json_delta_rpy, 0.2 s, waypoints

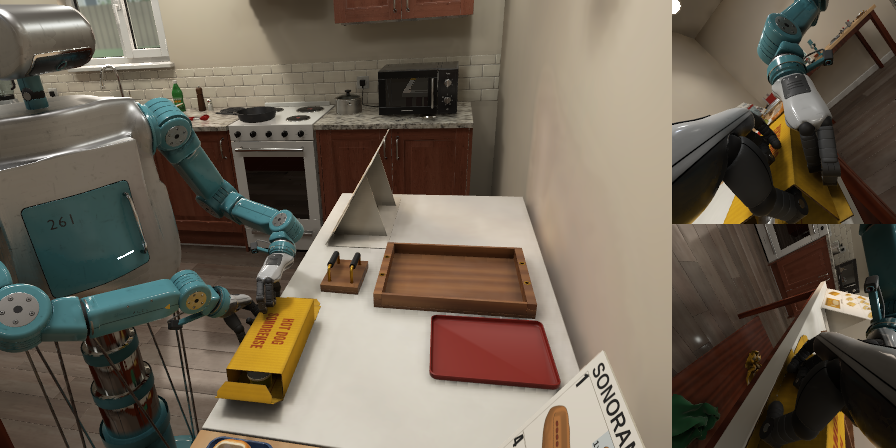R 314 223 5, 40 24 -88, -53 85 0, 28, tips 16 17 107, 16 77 108, 6 43 74. L 322 256 52, 25 -34 -91, -54 73 -42, 28, tips 16 -17 107, 16 -77 107, 6 -44 75. Base. Camera 1086 -250 670, -66 63 -41, 71 70 -7

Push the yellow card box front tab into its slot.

{"right": {"position": {"x": 11.3, "y": -1.9, "z": 0.0}, "rotation": {"roll": 0.0, "pitch": 0.0, "yaw": -1.5}, "thumb": {"thumb_x": 0.1, "thumb_y": 0.1, "thumb_z": 0.0}, "index": {"index_x": -0.3, "index_y": -0.3, "index_z": 0.0}, "middle": {"middle_x": 0.0, "middle_y": 0.0, "middle_z": -0.1}}, "left": {"position": {"x": 11.4, "y": -2.6, "z": -0.1}, "rotation": {"roll": 0.0, "pitch": 0.0, "yaw": -1.4}, "thumb": {"thumb_x": -0.1, "thumb_y": 0.3, "thumb_z": -0.4}, "index": {"index_x": 0.0, "index_y": -0.2, "index_z": 0.1}, "middle": {"middle_x": 0.7, "middle_y": 0.0, "middle_z": -0.4}}}
